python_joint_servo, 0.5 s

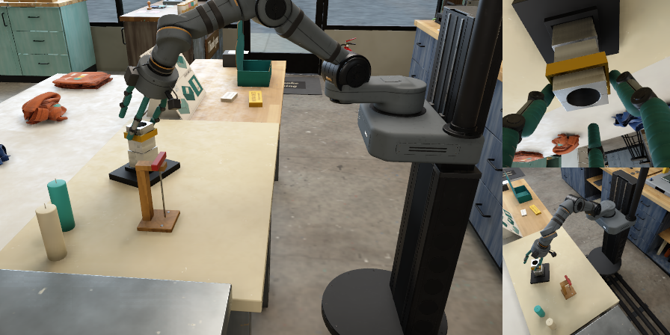R joints -6 -19 45 66 -47 59 19, 780 140 144, 49 -22 -84, -4 96 -27, 77. Torso joints 731. Base. Camera 374 1202 566, 8 -89 -45, -100 -8 0
arm.servo_j([-0.100, -0.325, 0.792, 1.151, -0.825, 1.026, 0.325])
arm.gripper.move(0.077)
torso.move(0.731)
base.move(0.000, 0.000, 0.000)

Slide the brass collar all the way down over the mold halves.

arm.servo_j([-0.083, -0.347, 0.838, 1.210, -0.842, 0.925, 0.432])
arm.gripper.move(0.069)
